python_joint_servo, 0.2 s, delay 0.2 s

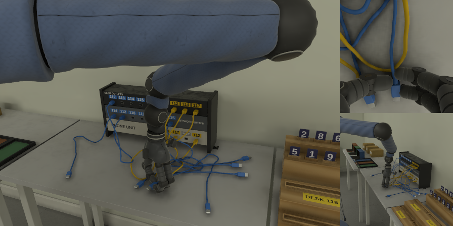R joints 91 61 -120 120 -65 -10 -87, 546 -377 10, -7 2 -100, -60 -80 3, 5, tips 0 -17 157, 15 5 159, -15 15 160. Torso joints 723. Base. Camera -197 -680 624, 87 29 -39, 30 -95 -4
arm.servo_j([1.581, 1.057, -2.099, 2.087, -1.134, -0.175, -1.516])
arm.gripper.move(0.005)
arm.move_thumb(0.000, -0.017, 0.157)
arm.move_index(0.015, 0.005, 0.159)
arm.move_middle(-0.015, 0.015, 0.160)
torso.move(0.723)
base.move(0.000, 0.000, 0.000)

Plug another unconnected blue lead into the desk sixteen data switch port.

arm.servo_j([1.625, 1.053, -2.066, 2.107, -1.190, -0.130, -1.483])
arm.gripper.move(0.000)
arm.move_thumb(0.000, -0.003, 0.150)
arm.move_index(0.015, -0.007, 0.152)
arm.move_middle(-0.015, 0.001, 0.153)
